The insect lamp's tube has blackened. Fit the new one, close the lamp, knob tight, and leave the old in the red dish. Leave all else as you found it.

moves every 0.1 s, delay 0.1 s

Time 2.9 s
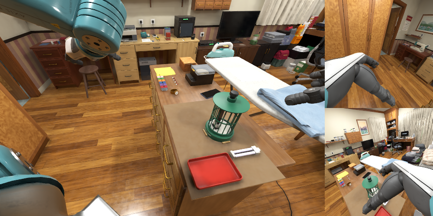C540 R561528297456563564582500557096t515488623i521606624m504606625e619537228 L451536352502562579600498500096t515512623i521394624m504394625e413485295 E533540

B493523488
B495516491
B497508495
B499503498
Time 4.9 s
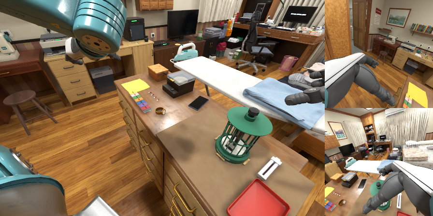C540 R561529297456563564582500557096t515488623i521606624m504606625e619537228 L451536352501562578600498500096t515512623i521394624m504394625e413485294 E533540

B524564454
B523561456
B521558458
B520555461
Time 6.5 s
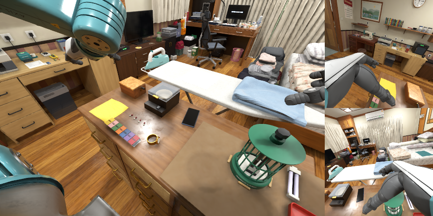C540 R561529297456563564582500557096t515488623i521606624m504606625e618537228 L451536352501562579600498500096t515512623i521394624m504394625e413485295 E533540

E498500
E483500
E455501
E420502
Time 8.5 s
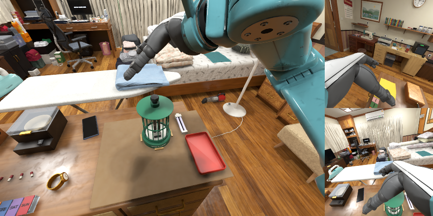C542 R487528319423563507508500600096t515488623i521606624m504602625e576536320 L374536270441562551564498577096t515512623i521394624m504394625e394484204 E483542

Ri495500500m502448453
Rm502468456
Rm501489473
hold
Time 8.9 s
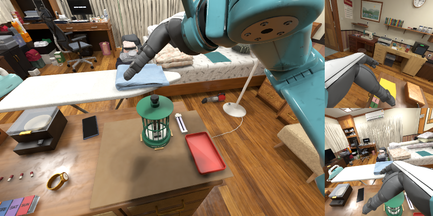C542 R487528319423563507508500600072t515488623i516605624m506545579e576536320 L374536270441562551564498577096t515512623i521394624m504394625e394484204 E483542

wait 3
Lt500501500i500499500
Lt500506498i500493497m500496498
Lt500514493i500485492m500489494
Lt502520487i500481487m500483488
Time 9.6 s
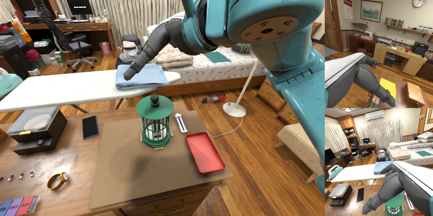C542 R487528319423563507508500600072t515488623i515605624m506544575e576536320 L374536270441562551564498577096t515515622i521392623m504392624e394484204 E483542

Lt503519486i500481486m500483487
Lt500512489m500489491
Lt500506494i500493492m500491493
Lt497502497
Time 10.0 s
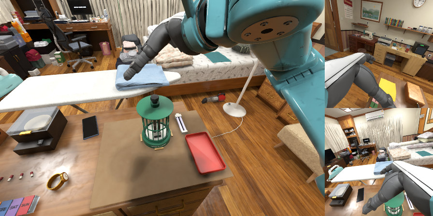C542 R487528319423563507508500600072t515488623i515605624m506544575e576536320 L374536270441562551564498577096t517535608i521372609m504374611e394484204 E483542

Lt499501499i500499498
hold
hold
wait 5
R500501501499501499500t500501501i500494502 L495503497499501497500t500498502i500501502m500502502
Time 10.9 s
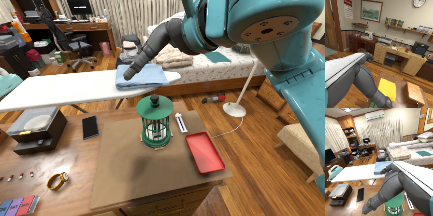C542 R487528319423563507508500600072t515488623i515605624m506544575e576536320 L374536270441562551564498577096t515537606i521371607m504370608e394484204 E483542

R501503503499503497500t500507502i500487502 L489507494499503492500t500493507i500507507m500507507
R500507505498505495500t500511501i500484501e498490500 L481514491498506486500t500489509i500509508m500509508e480526469
R500510507496507493500t500512501i500488500e499484499 L477521490497509482500t500490507i500507504m500504502e481531462
R502512510494510491500t500509500i500491500e497479498 L480528495497514480500t500501499i500503502m500503501e480539464
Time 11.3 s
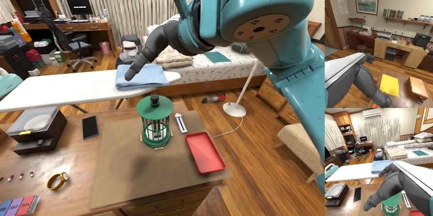C542 R487531321428568509515503599054t515498625i515589625m506544575e576533319 L368542267457573553569488572096t515528614i521378614m504377615e387494192 E483542

R503515512493512489500i500489500e493477498 L488532503498519480500t500501500i500503503m500504503
R502517514493513488500t500505500i500495500e491477498 L497533514499525482500t500501499
R501518515493513487500t500507500i500496500e489474496 L505533523499529484500t500498501i500503502e489527493
R502518515493514487500t500509500i500497500e488473495 L516530532500533487500t500496502e483537504
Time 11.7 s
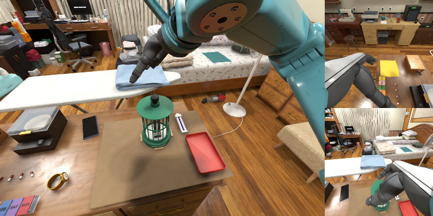C542 R488538327442581513533508594043t515505625i515581626m506544575e572523318 L368556272498581559583468546096t516528614i521381616m504381618e379510184 E483542

R503518515493514488500t500509500e486473494 L524525538501535491500t500485507i500512505m500507502
R501517514493513488500t500503500i500494500m500500499e485478495 L529519541502535495500t500499501i500499500m500501500
R501515513493512489500t501521497i502476495m500500497e484481495 L530513539503532498500t500494503i500504502m500503501e490512522
R502516513493512489500t500501500i500501500m501500500e483482495 L535508539504532500500t500506497i500494497m500496499e500482523
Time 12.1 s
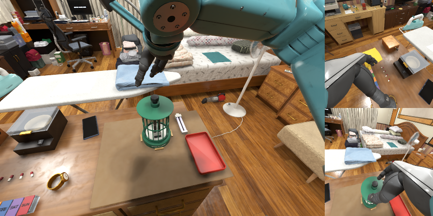C542 R490546333460591514552510585028t515515625i516572625m506544574e566513316 L380564288534578553591460501096t515521618i521385618m504384618e372524191 E483542

R502517514493512489500t500504500i500500499m500500501e480482494 L542502542504535503500e504467530
R502518515493513488500t500493501i499513502e476483493 L548499543505537507500e506466538
R502519516493513487500t500497500e472485493 L552496542506538509500e509467542
R502518516493513487500e470488493 L555492539506538512500e513468544
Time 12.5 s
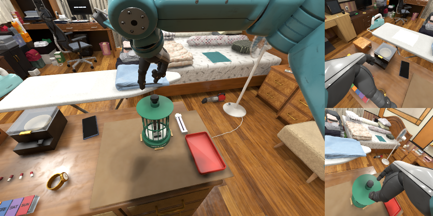C542 R491554339479597510569508572029t515516625i515576625m506544574e556506313 L399564304550579535582469453096t515525616i521382616m504381618e375509206 E483542

R502518515493513488500e469494494 L558490536506537514500
R501516513494512489500i500501500e470497494 L558489532507536516500
R501514511495510491500e475501496 L556488528507534518500
R501509508496507494500 L548489521506529516500
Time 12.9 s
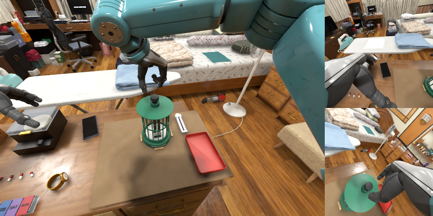C542 R493561344496600503581502558031t515516625i515578626m506544574e544505311 L422560317544588518552491415096t515525616i521382616m504381618e382498223 E483542

R501507505497504496500 L536493514505521511500
R500504503499502497500 L521496508503512506500e505499513
R499502501500501499500 L509499503e500503506
hold
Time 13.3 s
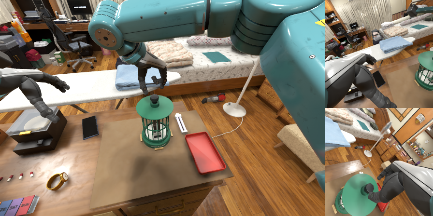C542 R493563346500600500584500555031t515515624i515578626m506544574e540506311 L431558321537592513534500406096t515525616i521382616m504381618e386496230 E483542

L501500499500500500500
hold
R500502500t500505500i500494500 L500500500
R500506501500499500500
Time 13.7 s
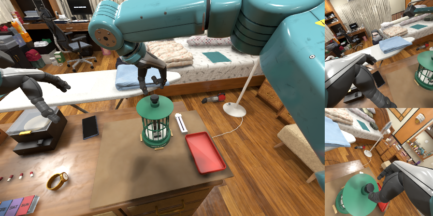C542 R493563346500600500584500555030t515516625i515577626m506544574e541507311 L431558321537592513534500406096t515525616i521382616m504381618e386496230 E483542

R501511501t500505500
R501515500500499500500t500505500i500494500
R501516500500499500500t500504500i500494500
R500515500500499500500t500504500i500494500
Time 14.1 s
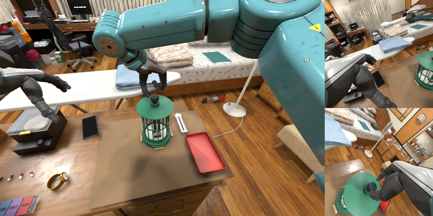C542 R493568346500600500583500556020t515522625i516570626m506544574e541509313 L431558321537592513534500406096t515525616i521382616m504381618e386496230 E483542

R500511500500498500500t500505500i500494500
R500507500500498500500t500505500i500499500
R500503500500497500500t500505500
R500501500500496500500t500505499i500492498m500500499
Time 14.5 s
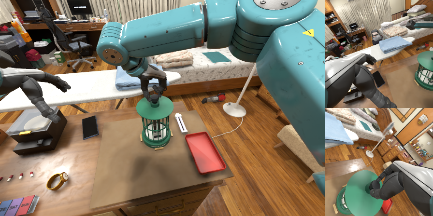C542 R493571346500600500581500559016t516525625i516568626m506544574e542510314 L431558321537592513534500406096t515525616i521382616m504381618e386496230 E483542

R500501500500495500500t500510497i501485496m500500497
R500501500500494500500t501515495i503481494
R500500500500490500500i503482495m500500497
R499500500500485500500t501516496m500500497
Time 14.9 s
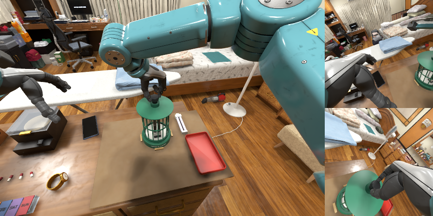C542 R493572346500600500575500567014t516526624i516566626m506544572e544510314 L431558321537592513534500406096t515525616i521382616m504381618e386496230 E483542

R499500500500479500500t500516496m500500497e516492499
R499500500500472500500m500500497
R500500500500463500500
R500500500499451501500m500500497
